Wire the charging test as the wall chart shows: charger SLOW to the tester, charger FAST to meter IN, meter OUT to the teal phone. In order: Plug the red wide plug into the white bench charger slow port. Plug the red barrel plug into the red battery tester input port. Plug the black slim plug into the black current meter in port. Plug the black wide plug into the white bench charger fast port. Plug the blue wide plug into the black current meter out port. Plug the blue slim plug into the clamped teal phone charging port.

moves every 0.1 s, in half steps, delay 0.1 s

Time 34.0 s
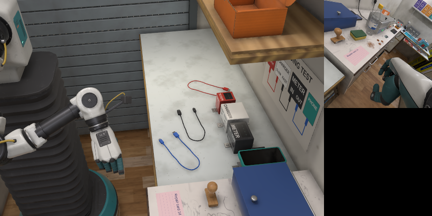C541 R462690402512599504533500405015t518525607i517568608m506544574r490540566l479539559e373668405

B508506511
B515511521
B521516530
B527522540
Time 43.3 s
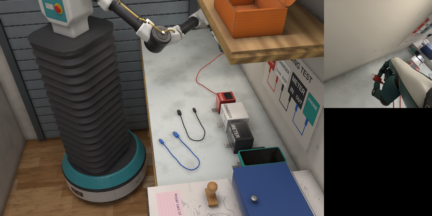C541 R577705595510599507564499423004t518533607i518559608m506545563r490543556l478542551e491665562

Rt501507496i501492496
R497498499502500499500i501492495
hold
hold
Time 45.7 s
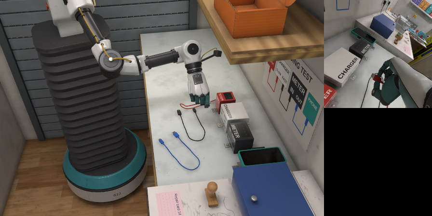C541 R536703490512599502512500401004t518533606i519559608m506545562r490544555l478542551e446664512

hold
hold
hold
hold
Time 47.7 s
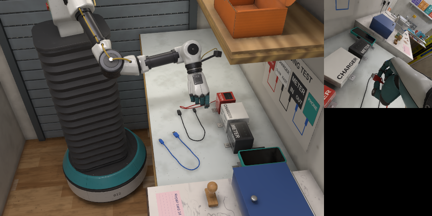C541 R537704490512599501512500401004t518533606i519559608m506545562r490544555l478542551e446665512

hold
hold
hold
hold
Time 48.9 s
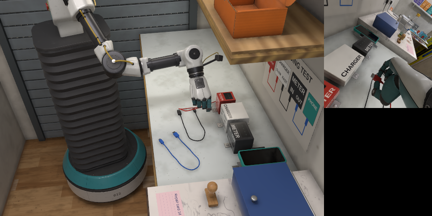C541 R540711491512599502514500401004t518533606i519559608m506545562r490544555l478542551e449670519

R534556518t501511494i502488493
R519532510t501513493i502487492
Rt501515492i503485491
Rt501514493i503486492
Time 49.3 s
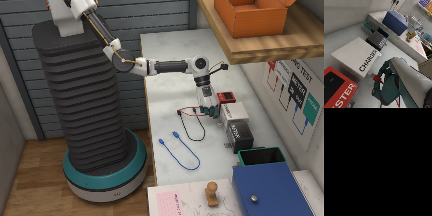C541 R547722494511599502517500402004t518533606i518560608m506545563r490544555l478542551e456673531

R496494499499500498500t501509495i502490495m500500499
Rt501507496i501492495
hold
R499496503
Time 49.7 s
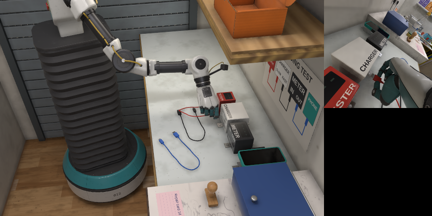C541 R547723494511599502518500402004t518533606i518559608m506545562r490544555l478542551e456673531

hold
hold
R503498503498496501500
R508498506499492503500
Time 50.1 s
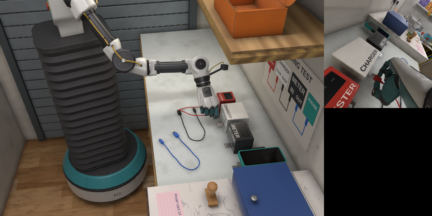C541 R547723494511599501518499402004t518533606i518560608m506545562r490544555l478542551e456673531

R512498504
R512496504
R510496503498500501500
R508496504
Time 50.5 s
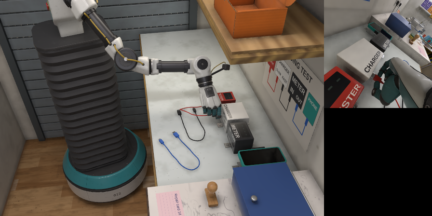C541 R549723495510599501521499402004t518533606i518560608m506545562r490544555l478542551e458673533

R507496502500508500500
R508494504500516500500
R508494504499524498500
R510494505499526498500t501509496i502490495m500500501
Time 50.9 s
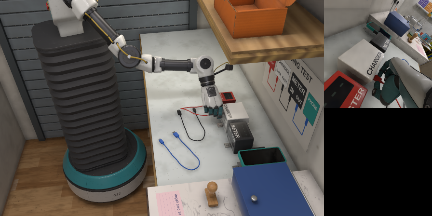C541 R551723495510600500514499401004t518533606i518560608m506545562r490544555l478542551e462671537

R512494504499524498500t501511495i502488494
R514492504500520500500t502513493i503486492
R515492505500512500500t503514492i503485491
R515492505t505516491i504483490
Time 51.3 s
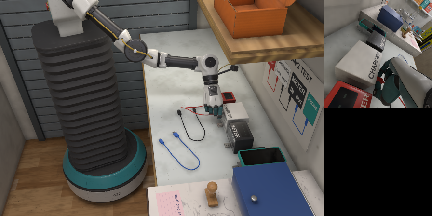C541 R552723495510600499499499400004t515533606i518560608m506545563r490544555l478542551e469667542

R517492505499502498500t505517491i503482489
R517492505
R517492507t506517490
R517492507
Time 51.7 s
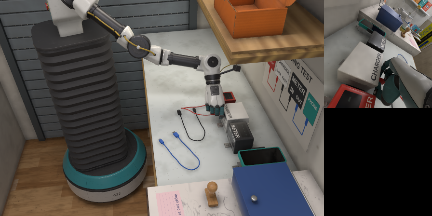C541 R554723495510600499497499400004t514534606i519559609m506545563r490544555l478542551e472664545

R515492505
hold
hold
R511492507499500498500
R513492506499502498500
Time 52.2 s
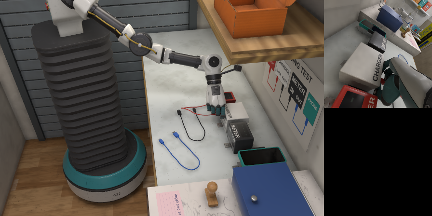C541 R554723495510600499497499400004t514534606i519560609m506545563r490544555l478542551e474662546

R513490508499504498500
R515490507499506498500t505517490
R515490507
R515490507502502499500
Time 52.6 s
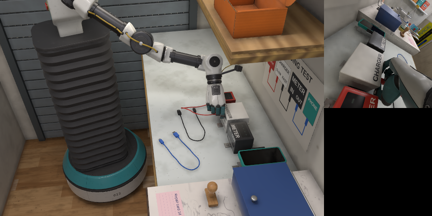C541 R555723495510600498494498400004t514534606i519560609m506545563r490544555l478542551e476660548

hold
hold
R513490508499500498500
hold
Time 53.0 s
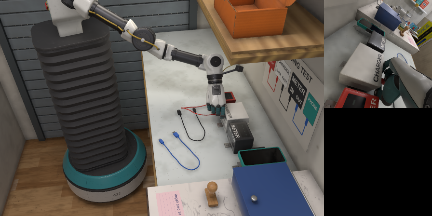C541 R555723495509600498492499400003t513534606i519560609m506545563r490544555l478542551e478658549

hold
R510490505499492498500t503509496i501490495
R506490504499484498500t501500500i500499500
R504490505500482500500t500497501i500502500
R499488504502484499500t500495501i500504500
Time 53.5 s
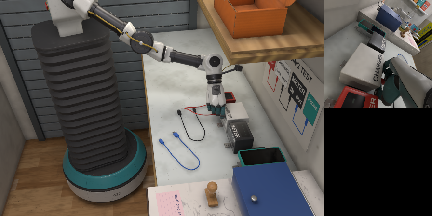C541 R555723495510599498497498400004t513534606i519560609m506545563r490544555l478542551e475662547

R499484504502486499500t501493501i500508499m500499503r500499502l500499501
R496480501t502494500i499507498m500499506r500496504l501497503
R496472499500494500500t503498499i499506498r500498504l501498505
R492466501t503500499m500500506r500499503
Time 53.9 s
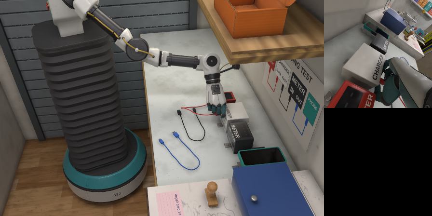C541 R555722496510600500505499400014t514527607i518567608m506544566r490542557l478540552e470667543

R488462502500500500500i500501499m500500505r500500506l500500502
R485458505500502500500t502502499i500498499m500499505r500499506l500500504
R485448518501508502500t501505499i500494499m500499500r500500503l500500502
R488442538501516502500t501509497i501491497m500500497r500501498l501501499
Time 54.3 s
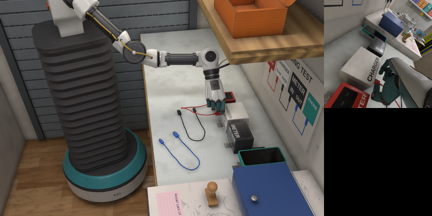C541 R553715496510599500506499400015t517527606i517570607m506544573r490540564l478539557e467668539

R501442563500522500500t501500500i500500501m500500501r500500501l501500502
R514454580501524497500t500496502i499502502l500500502
R521466577501522496500m500500502l500500502
R519480561501516496500i500501501m500500501l500500501
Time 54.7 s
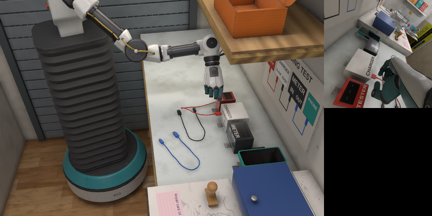C541 R553706506510599499493499400009t518530605i517566607m506543573r490540565l479539559e470667545

R510490535
Rt500499500
hold
hold
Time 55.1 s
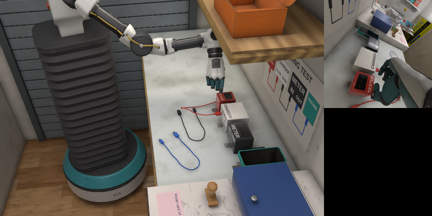C541 R556704514512599498486500401012t517527607i517567608m506543574r490540566l479539560e474665552

hold
hold
R496494499
hold
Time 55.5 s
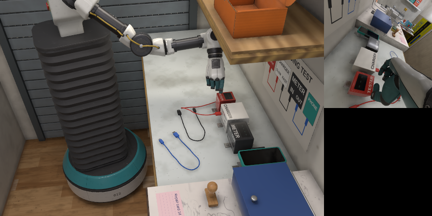C541 R556704514512599498486500401013t517527607i517567608m506543574r490540566l479539560e474665552

hold
hold
hold
B501501504
B501501510
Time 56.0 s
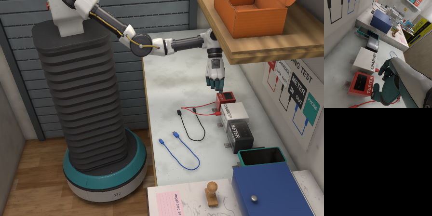C541 R556704513512599498486500401013t517527607i517567608m506543574r490540566l479539560e473665551

B501501511
R497496503
hold
hold
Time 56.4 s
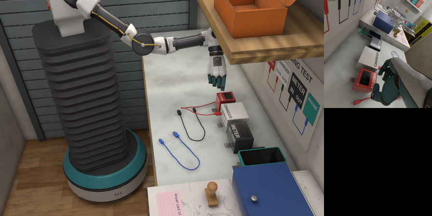C541 R559704518512599498489500401013t517527607i517567608m506543574r490540566l479539560e475665554

hold
hold
hold
hold
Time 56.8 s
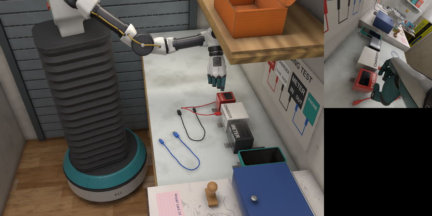C541 R558704518512599499489500401013t517527607i517567608m506543574r490540566l479539560e475665553

R500502523500506500500
R504510547500514500500
R508518576500520500500
R507522587498522501500
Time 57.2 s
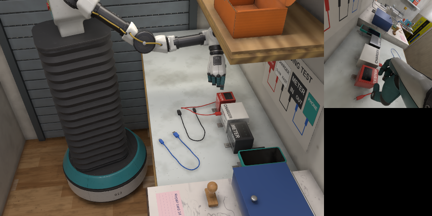C541 R559705523512599498483500401013t517527607i517567608m506543574r490540566l479539560e476664557

R505522581500518500500
R503520563500514500500
R499510532
hold
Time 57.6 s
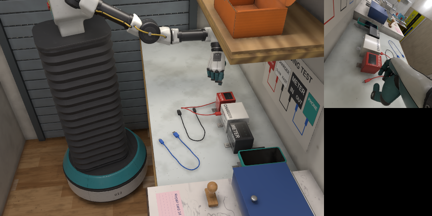C541 R561710537511599496471500404013t517527607i517567608m506543574r490540566l479539560e481659569

hold
hold
hold
R492492477498496501500t500501500i500499500
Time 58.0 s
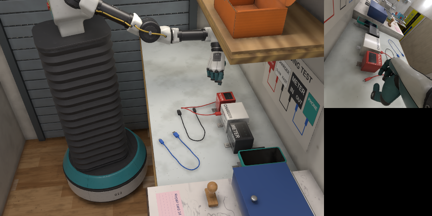C541 R561711537511599497471500404013t517527607i517567608m506543574r490540566l479539560e482658571

R486488448499490503500
R474488408497482503500
R467488384499474503500
R460496368498468501500
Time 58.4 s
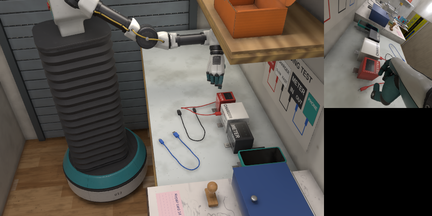C541 R558709526510599496479498402012t517528607i517566608m506543574r490540566l479539560e479662564

R461502365497466499500
R464512381497466499500
R474518403497472497500
R483528440499480496500
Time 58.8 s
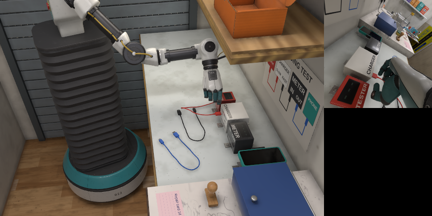C541 R551711501511599497502497400012t517528607i517566608m506543574r490540566l479539560e466670541

R491532469499490498500
R495524491
R497508499
R499498503499500498500
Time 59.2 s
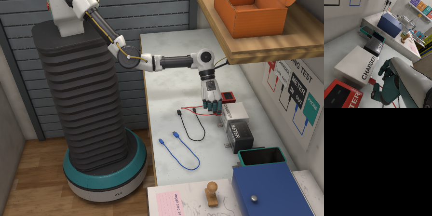C541 R550716495512599498508497400012t517528607i517566608m506543574r490540566l479539560e461671534

hold
hold
R498510501500498500500
R501522502
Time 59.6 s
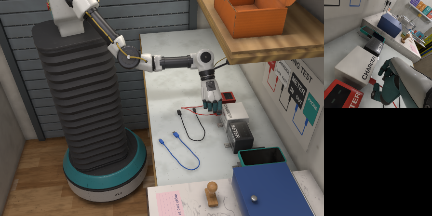C541 R550716495513599497508496400012t517528607i517566608m506543574r490540566l479539560e461671534

R499528503
R499524503
R498518501
R499512503
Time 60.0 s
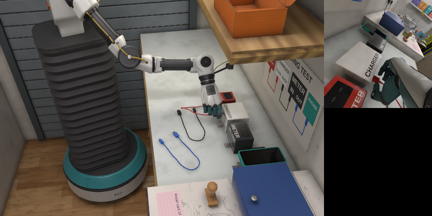C541 R551722495512599498509496400012t517528607i517566608m506543574r490540566l479539560e462672536

hold
hold
hold
Rt500504500i500495500
hold
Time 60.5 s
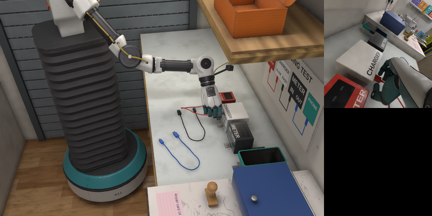C541 R551724495512599498509496400011t517528607i517566608m506543574r490540566l479539560e462672537

R498496501502500499500t500504500i501495500
R498496501504500501500i501495500
Rt500502500i501495500
R496496501504500501500t500500498i500497498
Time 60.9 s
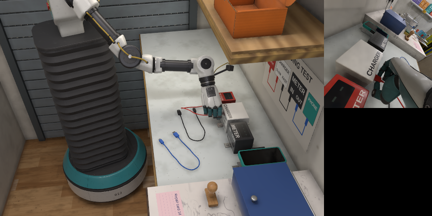C541 R551724495512599499509498400005t517532607i518560609m506543574r490540566l479539560e462672537

Rt501508495i501491494m500500498r500500498l500500498
R498496501t502515491i503486490m500500497r500500497
R501496502500504500500t502517491i503485491m500500497l501500497
R503494503500510500500t502517491i503484491m500500497r500500497
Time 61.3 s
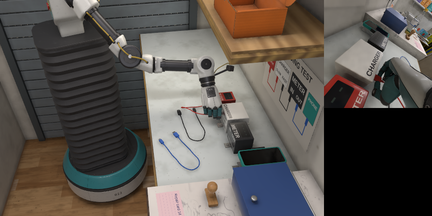C541 R551724495512599501509500400002t518533605i519558606m507543572r490540564l479539558e462671536

R506494506500516500500t502517492m500500497r500500497l501501498
R511494507499518498500m500500497l500500498
R515494507499520498500m500500497r500500497l500500498
R517494507500518500500
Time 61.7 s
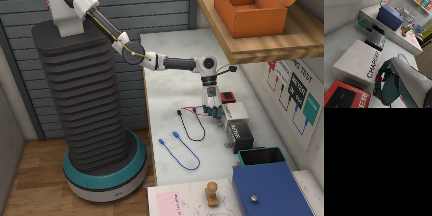C541 R551724495512599499498500400001t515534605i519558607m507543568r491540561l479540555e466669540

R520494508500514500500t506516491i503483490m500500497r500500497l500501498
R520492510499510498500
R521492512
R518492509m500501498r499501499l500501498
